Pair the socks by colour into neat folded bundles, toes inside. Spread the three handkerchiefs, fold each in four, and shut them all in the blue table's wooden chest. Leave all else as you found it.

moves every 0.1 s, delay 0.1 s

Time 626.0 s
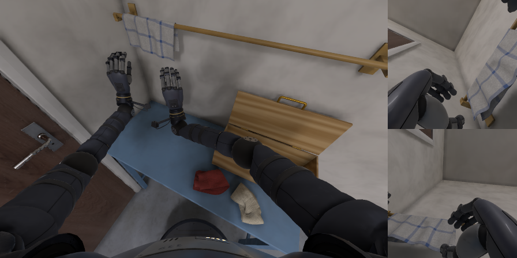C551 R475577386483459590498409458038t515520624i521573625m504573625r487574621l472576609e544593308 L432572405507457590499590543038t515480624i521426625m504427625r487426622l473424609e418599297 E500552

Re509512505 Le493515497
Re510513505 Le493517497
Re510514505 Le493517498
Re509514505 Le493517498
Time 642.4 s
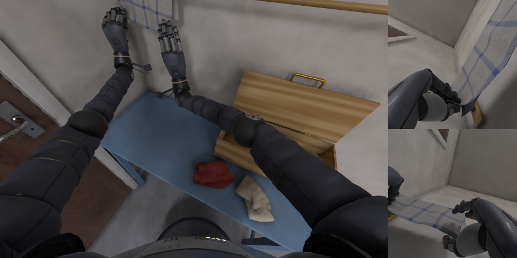C551 R480553404491453588481414452059t517535624i521602624m504617624r487612619l470607600e540577316 L435539425504456590502590544000t514458625i522447626m504449625r487453622l472451610e431575316 E500552

R507499511i500503500r500502500l499502499
R505498509i500503499r500503499l500501499
R503496506t500499500i500505498
R502493503i501505498r500503499
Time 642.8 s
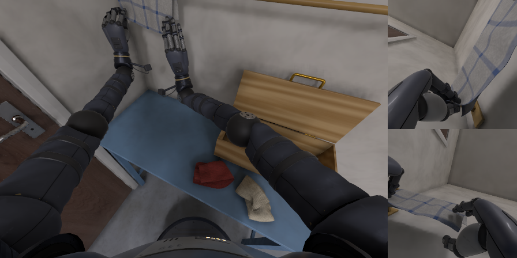C551 R482552408491453588481414452062t517535624i521606624m504618624r487615618l470610599e537575315 L435539425504456590502590544000t514458625i522447626m504449625r487453622l472451610e431575316 E500552

R501490501t500499501i500502500
R501490500l500499501
R501492500i500501500r500501500
R500496500i500504498r500501500l499500500
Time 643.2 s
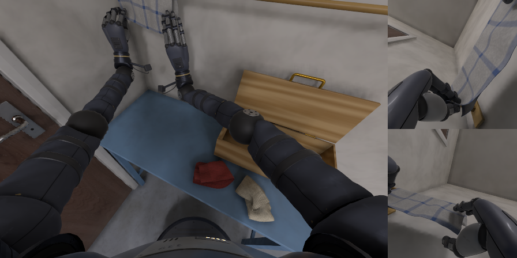C551 R482548408491453588481414452064t517534625i521609623m504618624r487617618l470609599e539573317 L435539425504456590502590544000t514458625i522447626m504449625r487453622l472451610e431575316 E500552

Rl500501499
Rl500501499
hold
Rl500499501
R500498500
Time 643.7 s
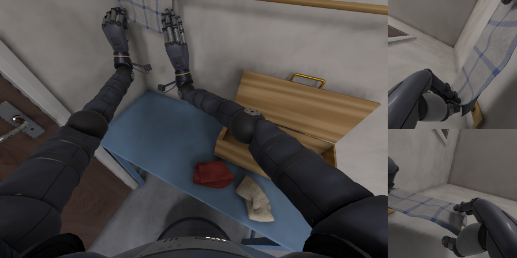C551 R482548408491453588481414452065t517534625i521610623m504618624r487618618l469610598e539573317 L435539425504456590502590544000t514458625i522447626m504449625r487453622l472451610e431575316 E500552

R500497500l500500501
R500496500
R500495499l500501499
R500494499500499500500
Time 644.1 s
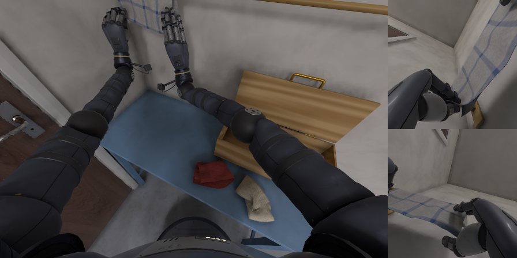C551 R482546408491453588481414452065t517534625i521610623m504618624r487618618l470608600e540573317 L435539425504456590502590544000t514458625i522447626m504449625r487453622l472451610e431575316 E500552

R500495499
R499495498l499502499
R498495497
R498496496
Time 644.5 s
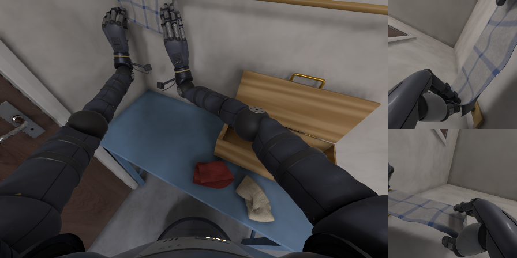C551 R482544407491453588481414452065t517534625i521610623m504618624r487618618l469609599e542572318 L435539425504456590502590544000t514458625i522447626m504449625r487453622l472451610e431575316 E500552

R499497495
R499498496
R499498497
hold
